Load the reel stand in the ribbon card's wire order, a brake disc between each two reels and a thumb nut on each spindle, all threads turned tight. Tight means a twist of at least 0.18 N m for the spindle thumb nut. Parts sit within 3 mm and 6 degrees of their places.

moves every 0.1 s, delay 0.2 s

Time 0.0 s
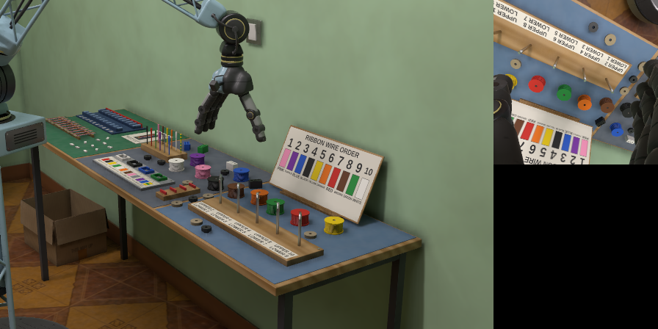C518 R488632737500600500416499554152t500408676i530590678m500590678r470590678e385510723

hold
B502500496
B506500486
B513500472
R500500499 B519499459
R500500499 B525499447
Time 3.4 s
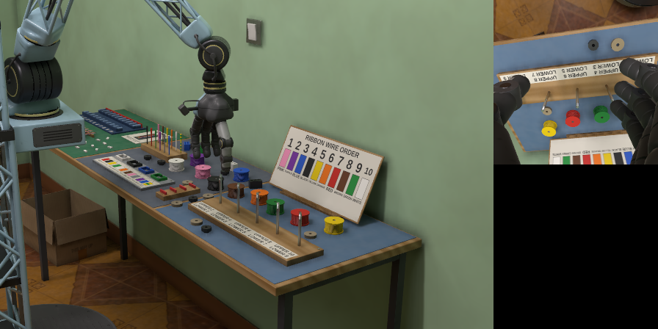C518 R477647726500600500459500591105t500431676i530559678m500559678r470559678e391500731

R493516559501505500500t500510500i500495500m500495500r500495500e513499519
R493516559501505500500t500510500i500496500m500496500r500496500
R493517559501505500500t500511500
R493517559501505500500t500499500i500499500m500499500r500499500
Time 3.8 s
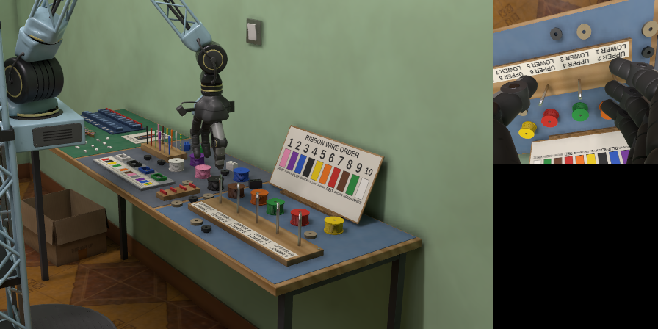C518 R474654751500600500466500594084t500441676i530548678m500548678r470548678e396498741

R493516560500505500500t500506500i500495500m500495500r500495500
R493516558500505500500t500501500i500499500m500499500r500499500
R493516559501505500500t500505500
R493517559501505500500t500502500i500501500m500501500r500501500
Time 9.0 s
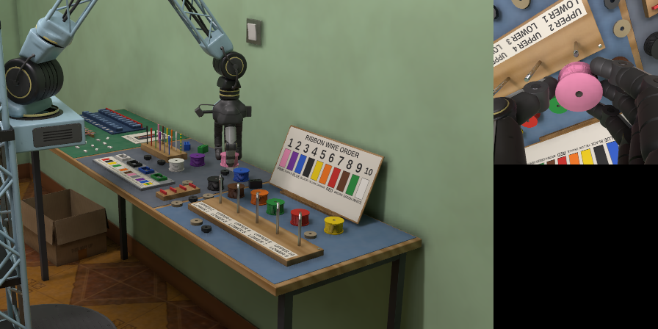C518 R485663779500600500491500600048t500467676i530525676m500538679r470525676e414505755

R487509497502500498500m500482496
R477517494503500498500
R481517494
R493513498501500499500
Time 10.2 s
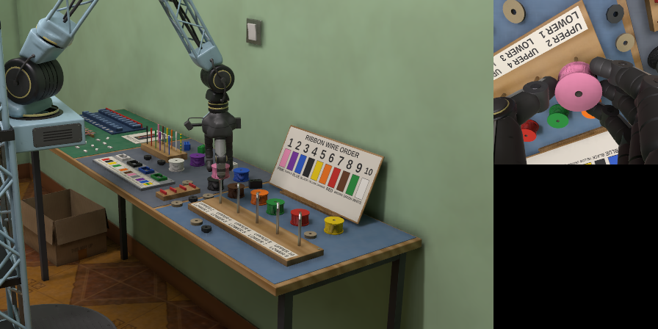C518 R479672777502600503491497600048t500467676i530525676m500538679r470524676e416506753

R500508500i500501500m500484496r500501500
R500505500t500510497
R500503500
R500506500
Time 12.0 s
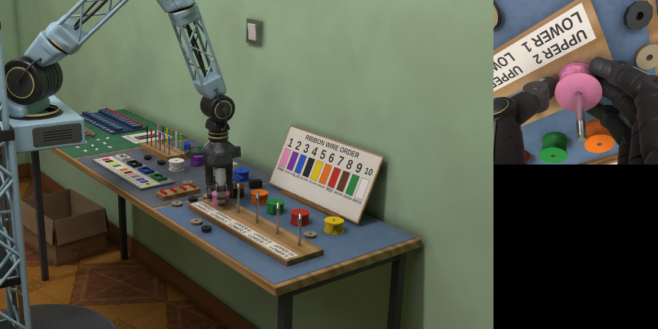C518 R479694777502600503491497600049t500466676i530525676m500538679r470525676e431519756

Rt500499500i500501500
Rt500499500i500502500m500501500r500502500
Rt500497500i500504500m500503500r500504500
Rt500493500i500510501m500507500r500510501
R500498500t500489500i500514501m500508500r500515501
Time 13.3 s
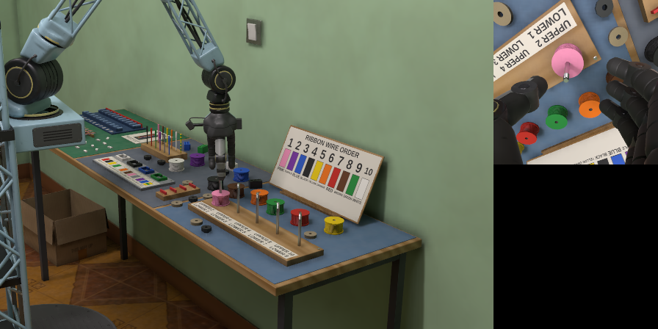C518 R479673781503600503499497600074t500452676i530545678m500550678r470545678e416506758

R513511556500517502500e521513536
R512518556500517501500e524517540
R512523556500517501500e525520542
R513526557500517500500e525524545
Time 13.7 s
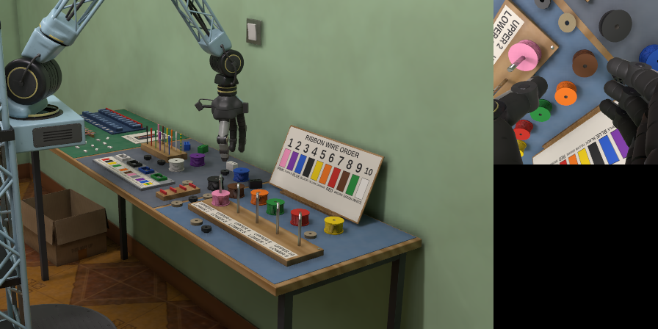C518 R485666805501600501525498597072t500452676i530545678m500547678r470546678e419506772

R513529558500517500500
R513531558500515500500
R511530551500511500500
R509527539501506499500
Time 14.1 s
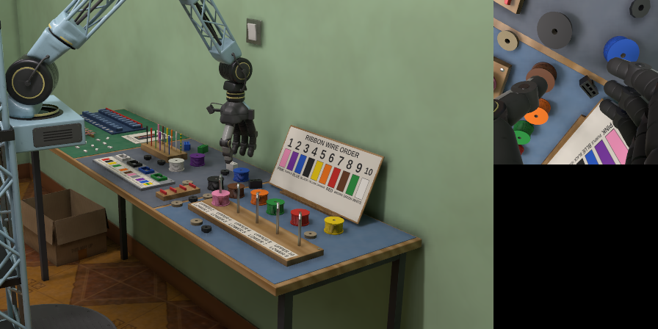C518 R490677829500600500549500587071t500452676i530545678m500547678r470546678e430516791

R506519524501502499500
R503509510
hold
hold
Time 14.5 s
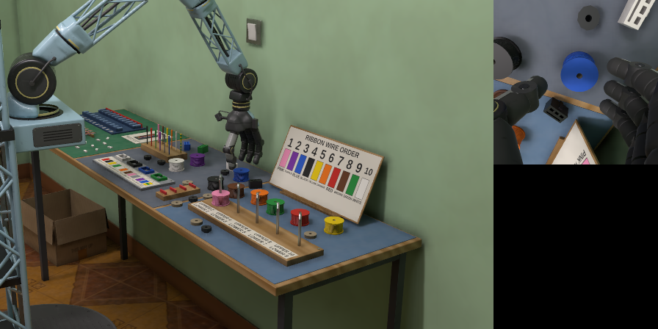C518 R494688846500600500558500581071t500452676i530545678m500547678r470546678e436527805

R499499500
hold
hold
hold
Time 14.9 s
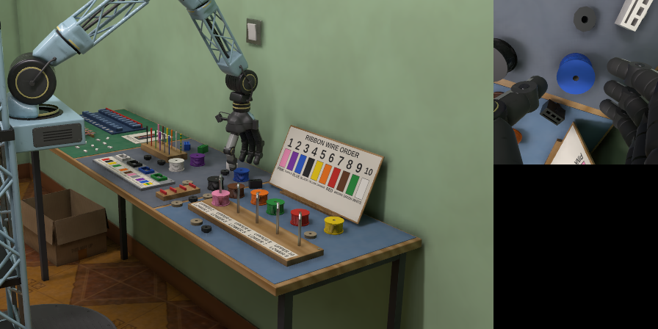C518 R494689847500600500558500582071t500452676i530545678m500547678r470546678e437527805

hold
R500513500t500503500i500497501m500497500r500497500
R500525501t500507500i500494501m500493500r500493500
R501526501t500510500i500490500m500490500r500490500
R501517500t500512500i500489500m500489500r500489500
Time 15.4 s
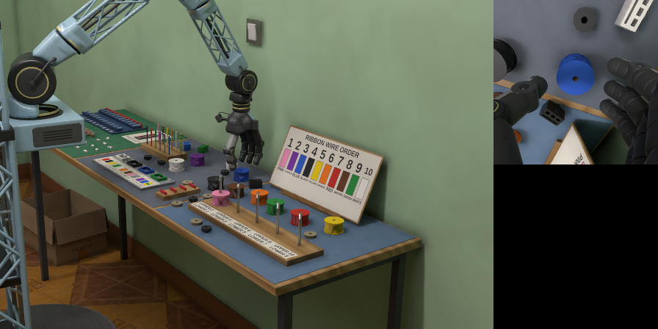C518 R494691847500600501558499582071t500452676i530545678m500546678r470545678e437528805

R499508499500501499500t500511500i500489500m500488500r500489500
R500503500t500504499i500498499m500497499r500498499
Rt500508498i500497499m500496499r500497499
Rt500513496i500496498m500493497r500496498
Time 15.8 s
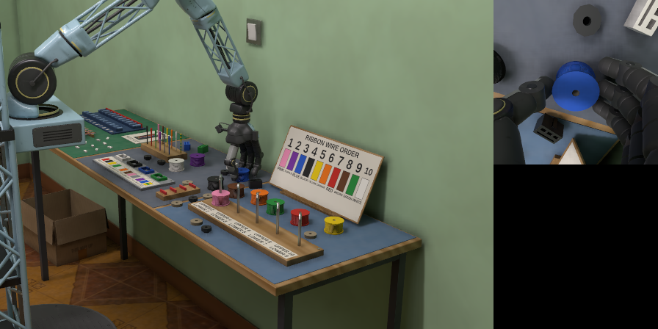C518 R494699847500600500558500581049t500463676i530534678m500536679r470534678e441534808

Rt500514497i500494499m500491498r500494499
Rt500514497i500493499m500487498r500493499
Rm500484497
R500497499i500496500m500482497r500496500
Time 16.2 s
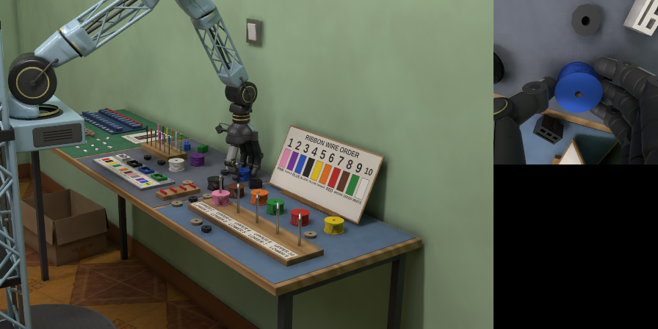C518 R494699847501600500558499581047t500467675i530529677m500538678r470529677e441534808

R500487495t500512497i500497500m500480496r500496500
R500474487
R501465470m500481496r500497499
R501462453t500511497m500486497r500498499
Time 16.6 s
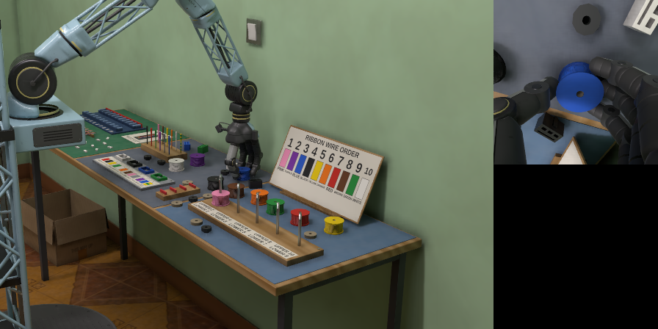C518 R494697846501600500558499581047t500468675i530524677m500538679r470525677e440532807

R502467440500500501500t500510498i500501500
R503473435t500509498m500487498r500499500
R503479434500501501500t500508498m500485497
R503481433i500501500r500499500
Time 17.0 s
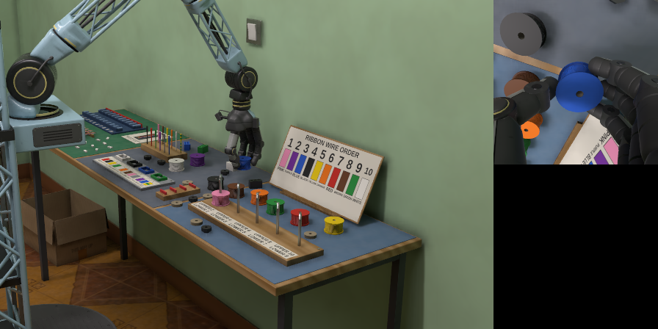C518 R495682829501600500558499581047t500468675i530523677m500538679r470525677e433520793

R502483431m500484497r500499500
R503483431499501500500t500508498
R503484432
R503483433
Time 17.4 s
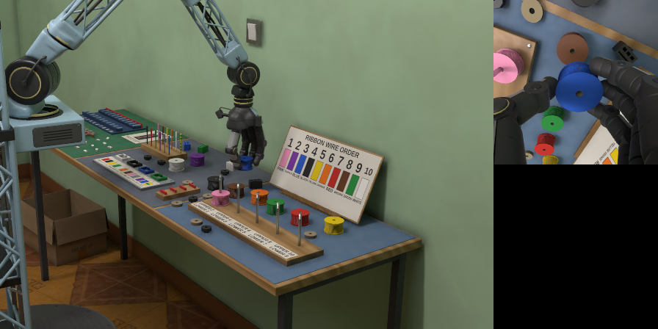C518 R496674801501600501559499581047t500468675i530525677m500538679r470525677e428514775

R503484433500501501500
R503485436
R502487446499501500500
R501490460
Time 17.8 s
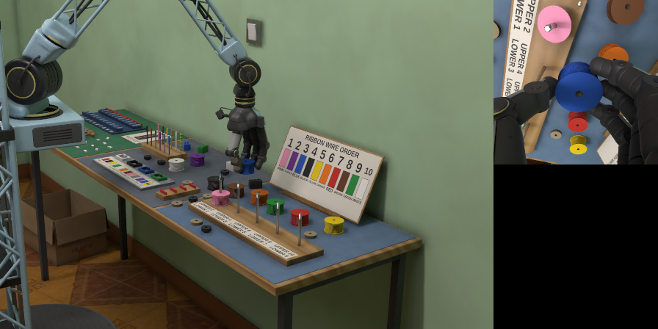C518 R497667772500600501560499580047t500467676i530525677m500538679r470525677e422510760

R501495479
R500499493
R500500500
hold
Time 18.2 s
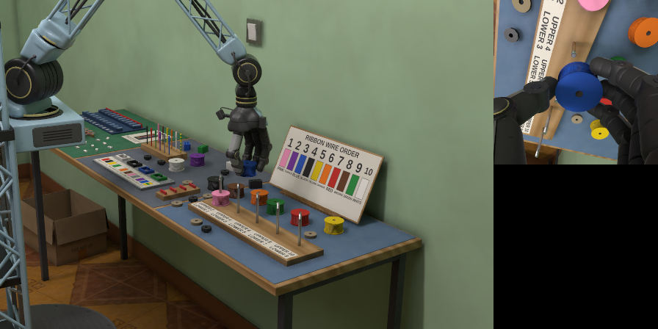C518 R498663755500600500561499580047t500467676i530525677m500537679r470525677e419509752

hold
hold
R487510506501500499500
R477518511502500499500
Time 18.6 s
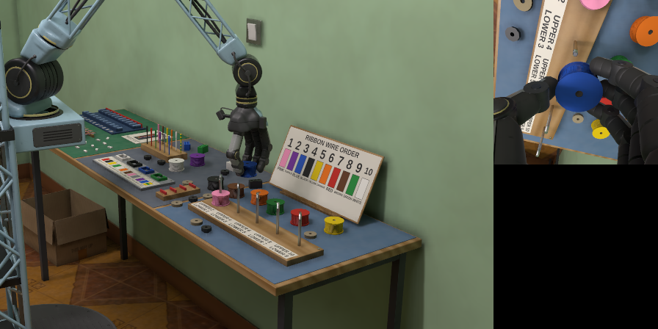C518 R498663755500600500561500579047t500467676i530525677m500537679r470525677e419509752

R481518509
R493512504
R499510501
R500508500
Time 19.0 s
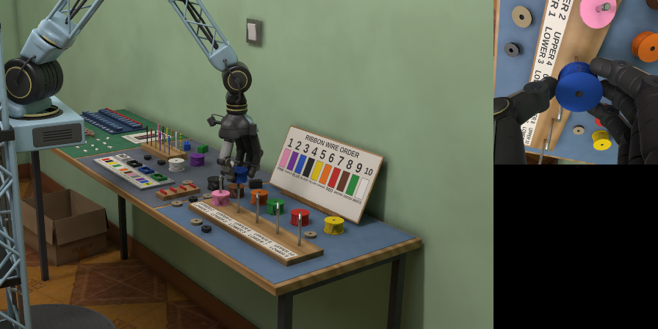C518 R492669758501600502561498579047t500467676i530525677m500537679r470525677e418509752

hold
hold
hold
hold
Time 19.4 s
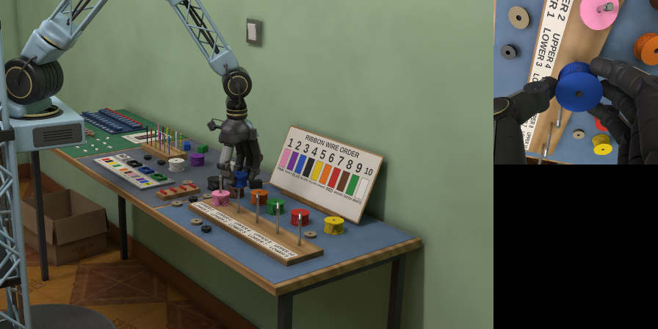C518 R492672758501600502561498579047t500467676i530525677m500537679r470525677e421511752

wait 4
R500504500
R500508500
R501509500
R500506500
R500504500
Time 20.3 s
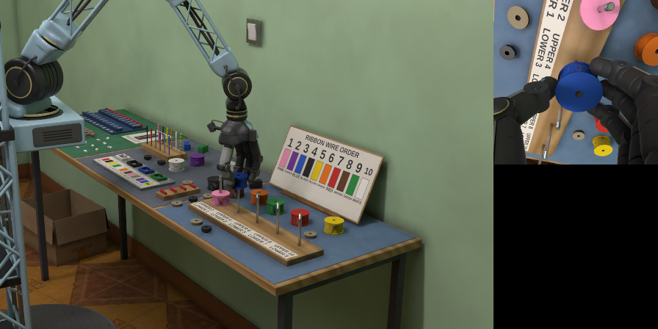C518 R492674758501600502561498579047t500467676i530525677m500537679r470525677e421511752

R500505500
R500514500
R500525500
R500535500
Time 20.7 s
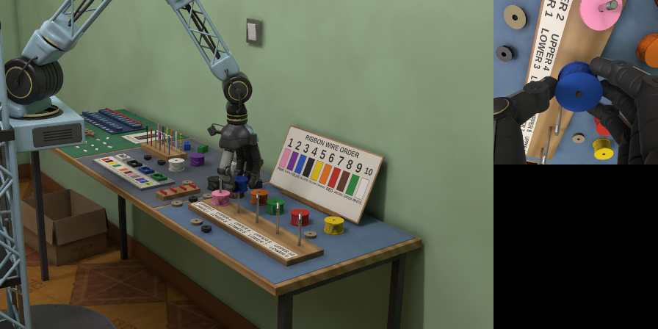C518 R492676758501600502561498579047t500467676i530525677m500537679r470525677e423513752

R500537500
R500529500500500499500
R500519500
R500509500t500507499m500486497
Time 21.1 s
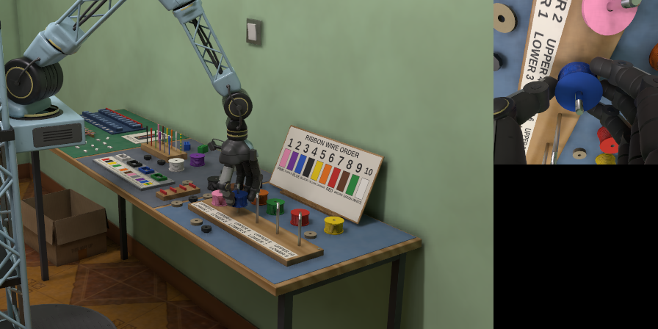C518 R492688758501600502561498579047t500467676i530525677m500537679r470525677e431521751

hold
hold
hold
Rt500504499m500493499
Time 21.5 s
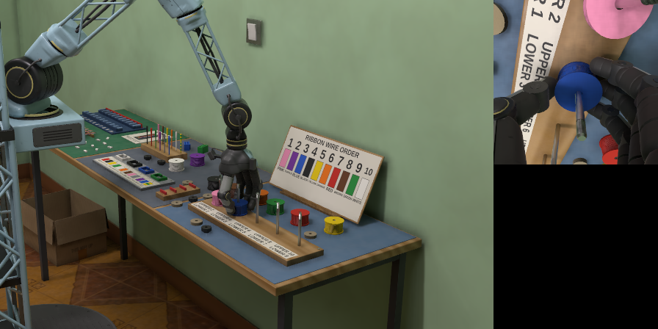C518 R492694758502600502561498579047t500466676i530525677m500537679r470525677e434524751

Rt500501500m500500501
Rt500499500i500501500m500501500r500501500
hold
Rt500499500i500502500m500501499r500502500
Rt500498500i500502500r500502500
Rt500494500i500506500m500505500r500506500
R500498500t500491500i500512501m500507500r500513501
R501486500t500489500i500515501m500509500r500516501
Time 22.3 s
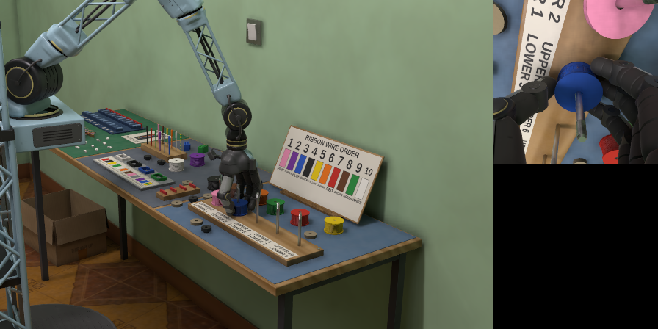C518 R492695758502600502561498579051t500465676i530526677m500539679r470526677e434524751

R503471499t500491500i500515501m500508499r500514501
R509455497m500504499r500509500e477477495
R518447494m500501500e476478494
R533452489500501501500m500498500e486489494
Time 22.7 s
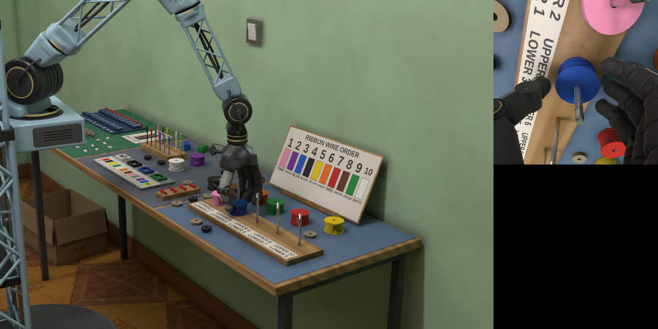C518 R493689758502600502561498579069t500455676i530541678m500548679r470541678e431520751

R546464485
R557482482500502501500m500497500
R561497480
R562510481499502500500
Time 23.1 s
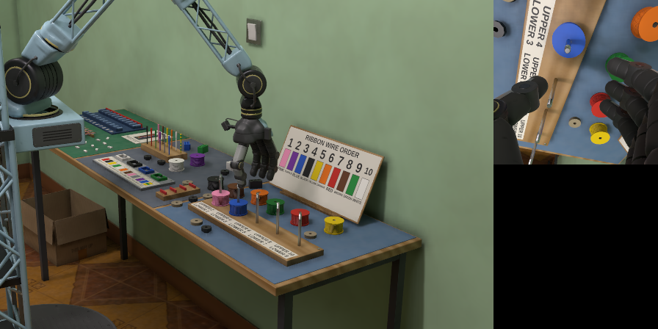C518 R505670754501600501561498579072t500452676i530546678m500548678r470546678e425515749

R562516481499502500500
R560520481
R557522481500502499500
R553525483499502499500e533555502
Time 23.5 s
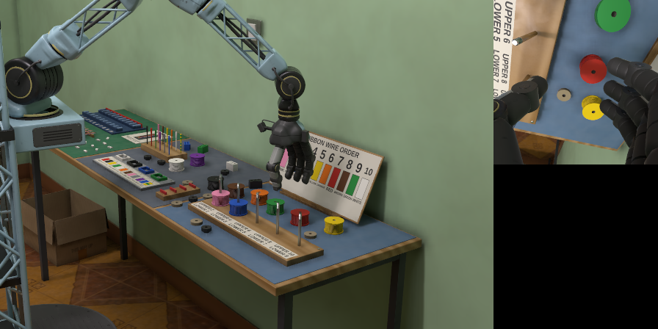C518 R531671746500600501564499577071t500452676i530546678m500546678r470546678e439531746

R550527485e533556515
R540529489e528551517
R528529492e519542509
R514520495e510525502
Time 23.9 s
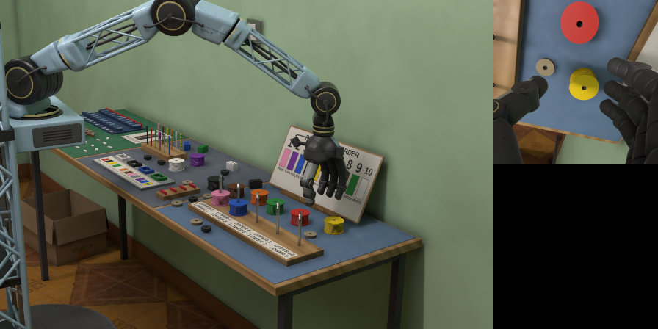C518 R553681738499600501565500576070t500452676i530546678m500546678r470546678e453555747

R505510498e504509501
hold
hold
R500513500t500501500i500499500m500499500r500499500
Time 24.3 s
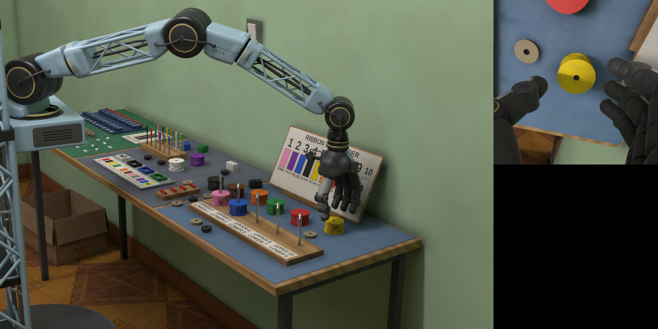C518 R561689736500600500565500576070t500452676i530546678m500546678r470546678e458567749

R500525500t500504500i500496500m500496500r500496500
R500527501t500508500i500492500m500492500r500492500
R501517500t500511500i500490500m500490500r500490500
R500508500500501500500t500512500i500489500m500488500r500489500
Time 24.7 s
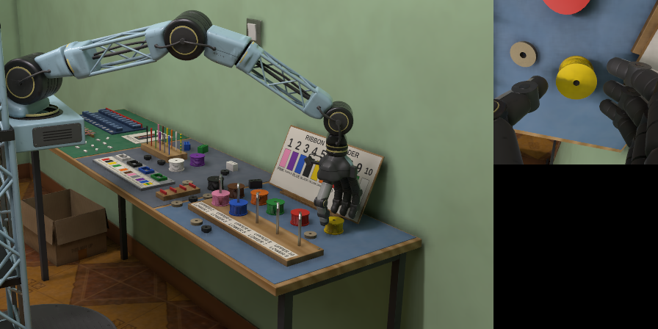C518 R561694736500600500565500576069t500453676i530545678m500545678r470545678e459570749

Rt500502500i500499500m500499500r500499500
Rt500506498i500497499m500497499r500497499
Rt500511497i500496499m500494498r500496499
Rt500515496i500492499m500490498r500492499
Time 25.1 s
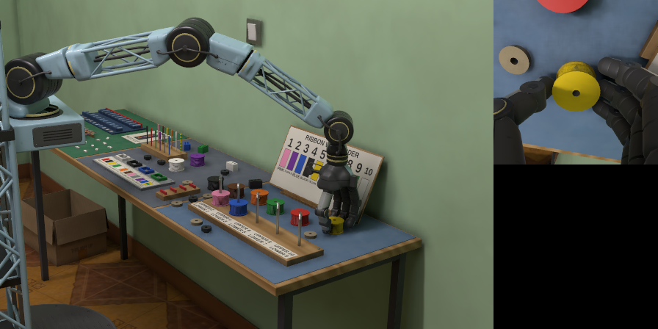C518 R561699736500600500566500575050t500463676i530534678m500536679r470534678e460574749

Ri500494499r500494499
Rt500513497i500494499m500486498r500494499
R499498501i500496499m500484497r500495499
R493490500i500496500m500483497
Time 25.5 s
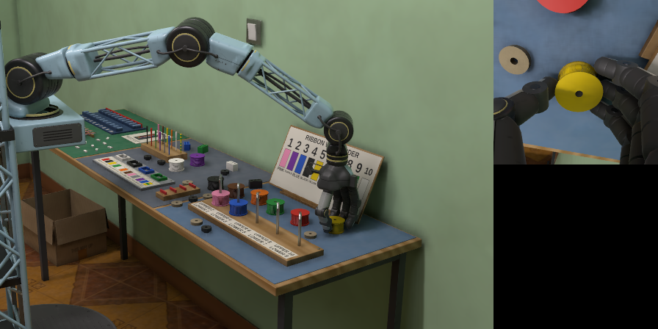C518 R561699736500600500566500575048t500467675i530529677m500538678r470529677e460574749

R485480500t500512497m500482496
R474470499m500481496e482455492
R464465499
R456462498500501500500
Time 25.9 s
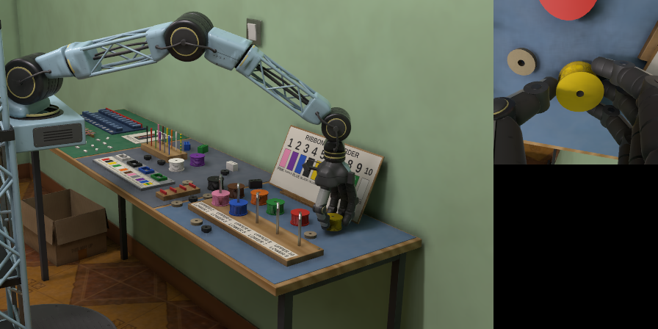C518 R558696736500600500566500575047t500468675i530527677m500538679r470525676e458567749

R452462499
R450463499500502501500
R449464499
R449466498501502501500
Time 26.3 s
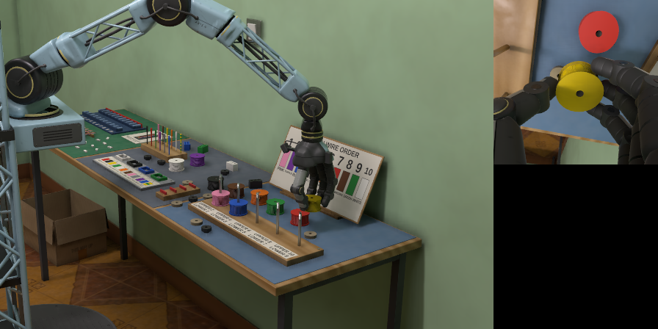C518 R541681736501600500566499575047t500468675i530526677m500538679r470525676e447543746

R451469498t500513497i500497499r500499500
R459478499500501502500
R469488500
R482496500
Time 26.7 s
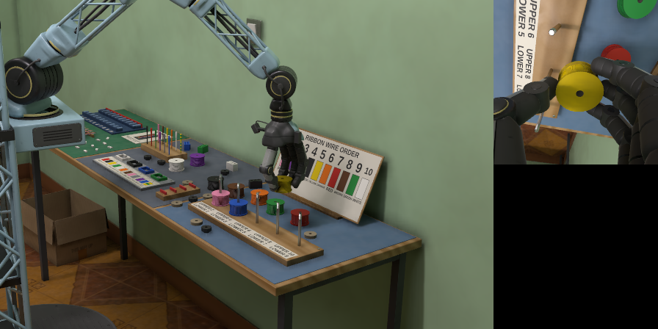C518 R520667735502600500568499573047t500468675i530526677m500538679r470525676e431522747

hold
hold
hold
R489510507501500499500t500512497
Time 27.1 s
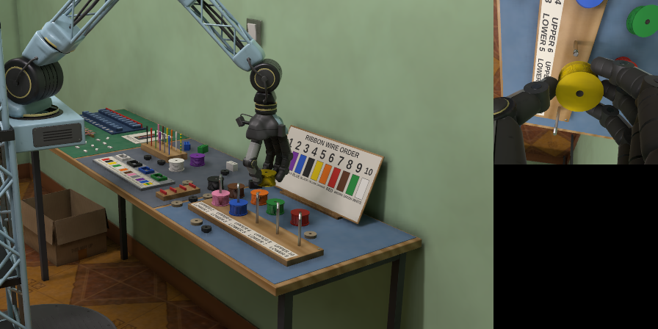C518 R511663734500600500568500573047t500468675i530526677m500538679r470524676e426516747

R479519512501500498500
R482519510
R494512504
R500509501
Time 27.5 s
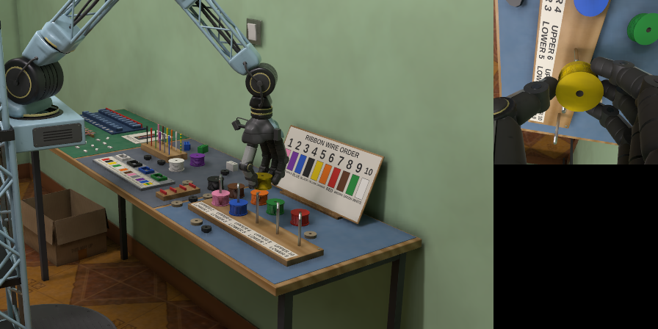C518 R507668737501600501569499573047t500468675i530526677m500538679r470524676e425516747

R500507500
R500504500t500511497m500482496
R500501500
hold
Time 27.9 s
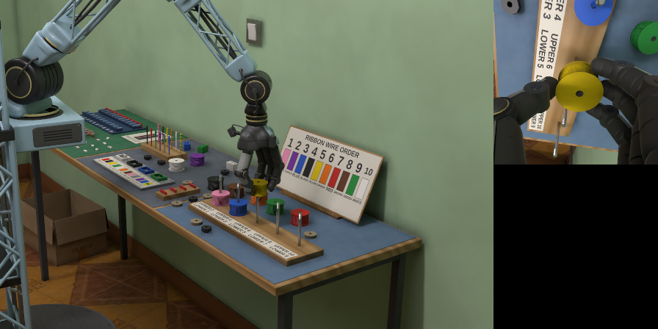C518 R506672738502600501568498573047t500468675i530526677m500538679r470524676e426517747

hold
R500504500
R500508500
R500508500
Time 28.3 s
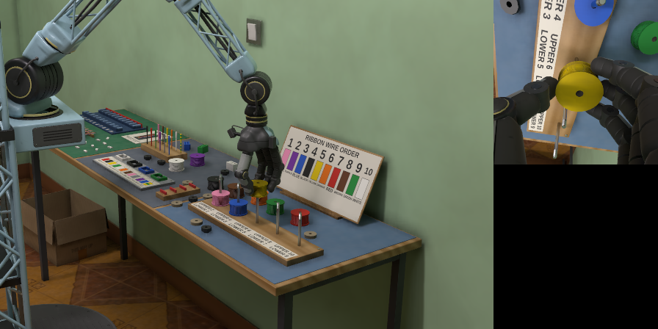C518 R506672738502600501568498573047t500468675i530526677m500538679r470524676e427517747

R500505500
R500504500500500499500
R500506500
R500517500
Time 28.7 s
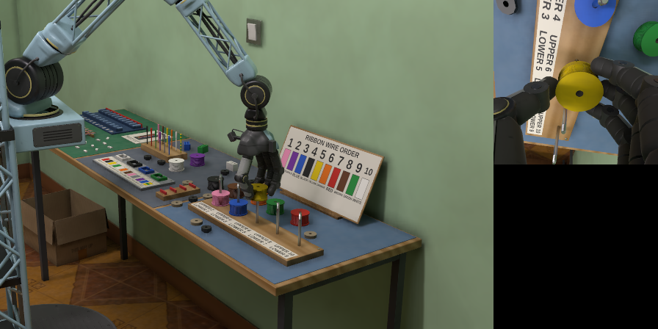C518 R506675738502600501568498573047t500468675i530526677m500538679r470524676e428519747

R500527500
R500534500
R500536500
R500530500
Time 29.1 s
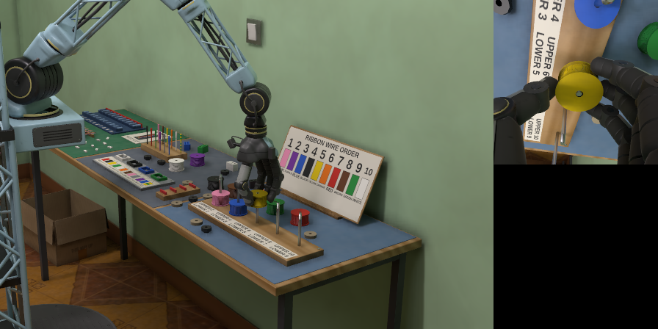C518 R506682738502600501568498573047t500467675i530526677m500538679r470524676e431522746

R500520500
R500508500
hold
hold
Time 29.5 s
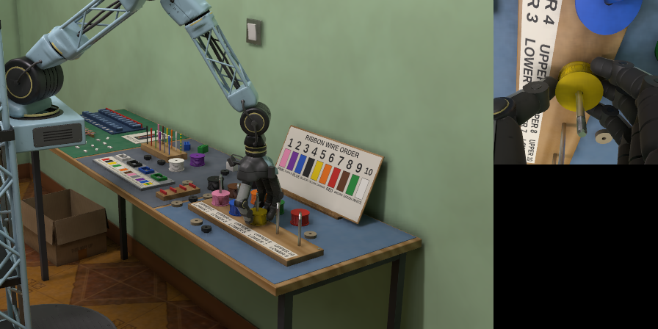C518 R506694738502600501568498573047t500467675i530526677m500538679r470524676e437530745

hold
Rt500506499i500499500m500491499
R501501500500501500500t500501500i500499500m500499500
Rt500499500i500501500m500501500r500501500
hold
R500501500t500499500i500502500m500501500r500502500
